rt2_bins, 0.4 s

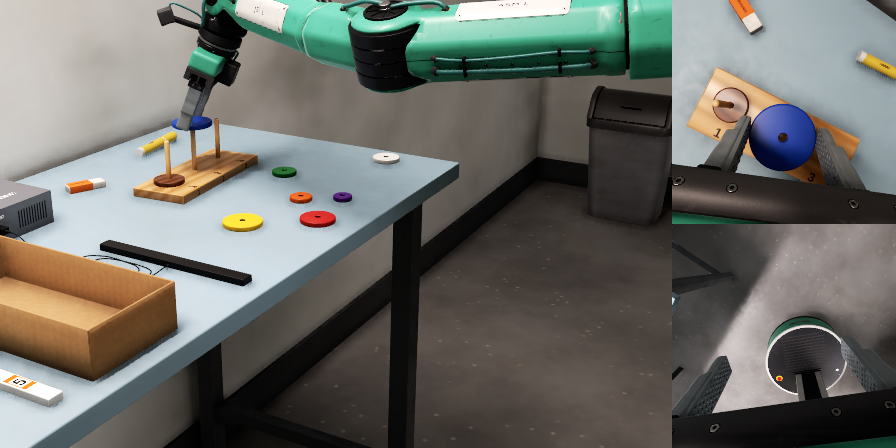R 575 58 316, 0 0 -100, 0 -100 0, 110. L 658 809 107, 15 35 -92, 92 -38 0, 65. Camera -890 985 510, 90 -25 -36, -26 -96 0

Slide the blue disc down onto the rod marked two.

0 128 128 128 128 128 128 0 128 128 121 128 128 128 130
